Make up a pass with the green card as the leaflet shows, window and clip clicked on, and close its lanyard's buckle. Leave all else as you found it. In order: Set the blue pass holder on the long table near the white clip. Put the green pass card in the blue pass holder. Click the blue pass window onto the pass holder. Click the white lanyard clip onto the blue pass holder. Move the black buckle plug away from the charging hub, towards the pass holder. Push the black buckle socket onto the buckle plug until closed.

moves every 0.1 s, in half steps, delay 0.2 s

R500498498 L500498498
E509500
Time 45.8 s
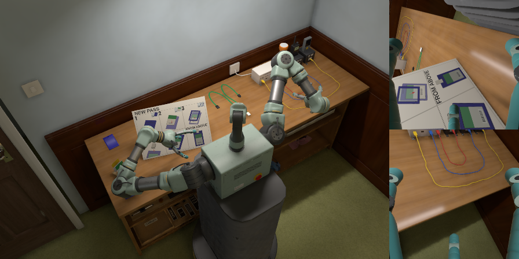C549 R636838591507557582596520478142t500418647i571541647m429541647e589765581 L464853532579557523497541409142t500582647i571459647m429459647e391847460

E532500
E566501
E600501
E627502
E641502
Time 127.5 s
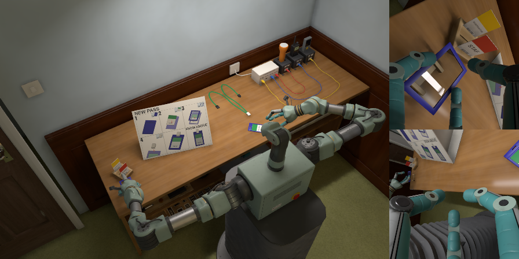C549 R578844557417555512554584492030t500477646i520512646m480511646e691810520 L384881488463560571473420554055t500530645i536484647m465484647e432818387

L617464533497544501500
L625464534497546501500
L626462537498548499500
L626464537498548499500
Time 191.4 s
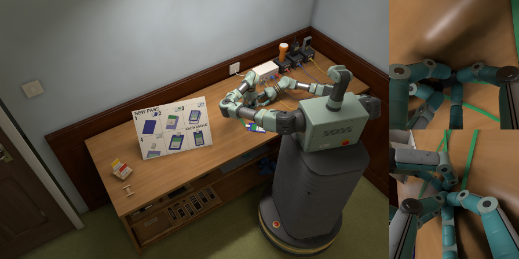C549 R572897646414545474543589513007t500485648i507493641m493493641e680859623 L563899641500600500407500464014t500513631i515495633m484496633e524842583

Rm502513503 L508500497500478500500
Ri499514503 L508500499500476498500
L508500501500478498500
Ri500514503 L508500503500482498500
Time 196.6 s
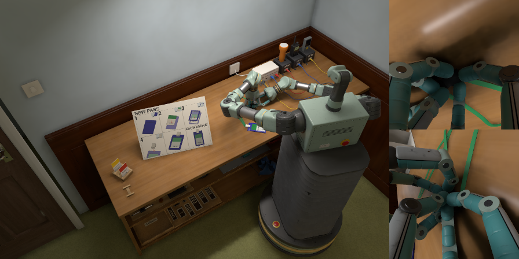C549 R572897646414545475543589513007t500485648i507493640m493493641e680859623 L565899642500600500416500445017t500517631i516498632m484498631e525842584

R504492496 L494488494t500502501i500493501m500494501
R504486498 L496478496t500501500i498497500m501497500
R504478498i499509502 L498466496t500499500i498499500m502499500
R506472498 L500460496m501500500
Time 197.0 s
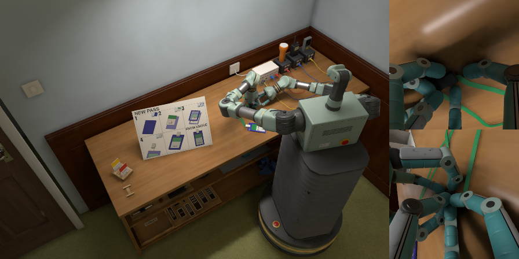C549 R572895646415546475544589513002t500488647i507499642m493499643e681858623 L563899641500600500416500445028t500522633i520489633m481490633e523842583

R506468498t500506497i494501497m506501497 L500456498
R504466496t500511495i489495493m511496493 L502458498
R502476496t500497502i507505502m494505502 L502470496
Rt500496503i507505503
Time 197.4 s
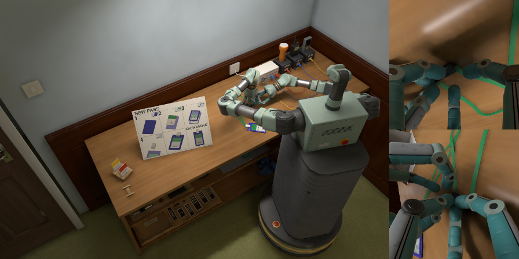C549 R572891646415547475545588513001t500492645i507506644m494506644e682856625 L563892640500600500416500445026t500521633i518489633m482490633e522838583

Rt500497502
Rt500501500i504502501m496501501
Rt500503500
Rt500503500i500499500m500498500
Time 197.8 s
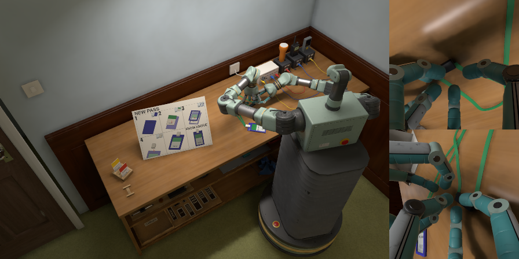C549 R572889646415547475545588514012t500490647i513510646m488510646e683855625 L563890640500600500416500445026t500521633i518489633m482490633e522836583

Ri504501500m497501500
Rt500503498i497497498m503497498 L504498500
Rt500507496i492494495m509494495 L506498500
Rt500509494i487492493m513491492
Rt500507496i490494495m510493494
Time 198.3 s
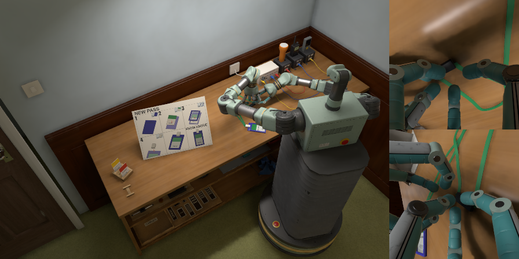C549 R572889646415547475545588514011t500494646i515510646m487509646e683855625 L563890640500600500416500445026t500521633i518489633m482490633e522836583

Rt500503498i497498499m504496498
Rt500497501i504502502m497500501
Rm497501501
Ri503501502m498501501
Rt500502499i499499500m502499499
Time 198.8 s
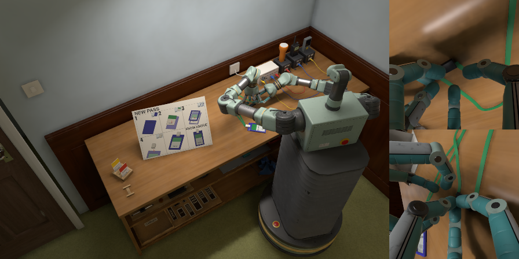C549 R572889646415547475545588513002t500495645i510507643m491506644e683855625 L563890641500600500416500445026t500521633i518489633m482490633e522836584

Rt500506497i493495496m507495496
Rt500508496i490494495m510494495
R504496498t500506497i493495496m507495496 L500496496t500506500i505497500m495497500
R512490499t500496500i501500500m499500500 L499492488502504502500t500512502i512493504m488493504
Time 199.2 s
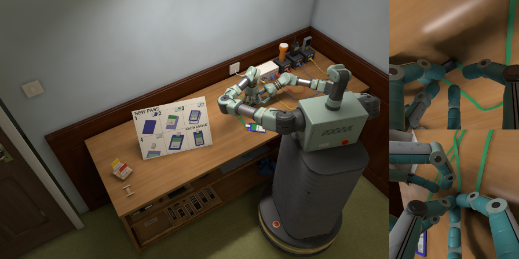C549 R572889646415547475545588513000t500496644i509506643m492506643e683855625 L563890641500600500416500445026t500521633i518489633m482490633e522836584

R524484498t500481502i513507502m487506502 L496484476504510504500t500514504i512493505m488493505
R544472499t500474502i518510503m481510503 L491472457506518506500m491495504
R564460499i516509503 L486460441509524509500
R582448498 L482448422513530511500
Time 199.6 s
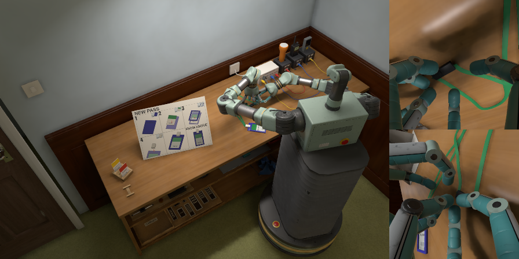C549 R575887646415547475545588514023t500481646i517510645m484510645e687854626 L562888637498600502414499450053t500535636i530483637m470483637e520835581

R590444499500500500500i504502501 L478444412515534513500
R584446498m499500500 L478448416513534511500
R570456499 L483456431509528509500
R550470498 L488470451506520506500
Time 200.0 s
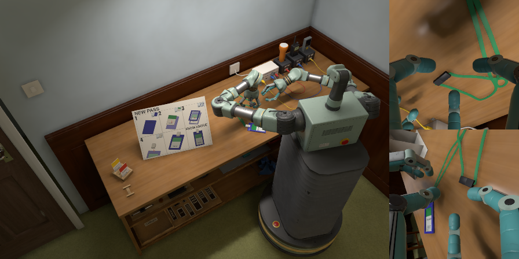C549 R588879646415547476545588514044t500470646i526515646m474516646e699851628 L559880625493599511406497465055t500536637i531482637m469482637e513830573

R532480498 L492480469504512504500
Rt500501500
L500494494
hold
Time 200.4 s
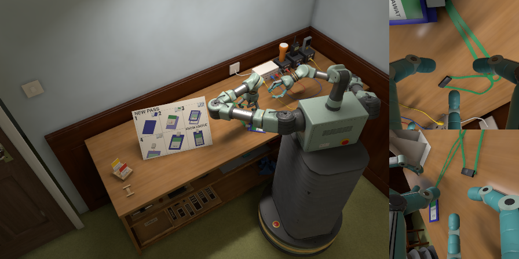C549 R597874646415547475545588513044t500470646i526515646m474515646e709848628 L556875617491598516403495477055t500536637i531482637m469482637e507826564

hold
hold
hold
hold
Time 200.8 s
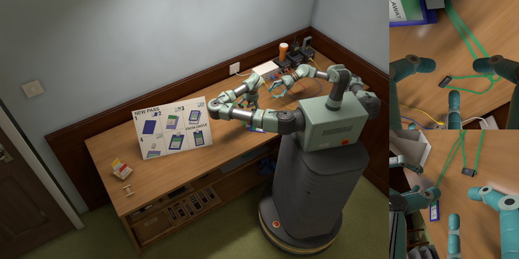C549 R597874646415547475545588513044t500470646i526515646m474515646e709848628 L556875616491598516403495477055t500536637i531482637m469482637e507825564

hold
hold
hold
hold
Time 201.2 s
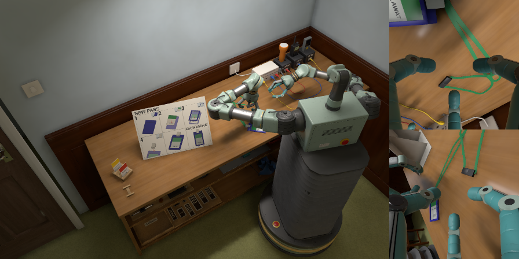C549 R597874646415547475545588513044t500470646i526515646m474515646e709848628 L556875616491598516403495477055t500536637i531482637m469482637e507825564

done
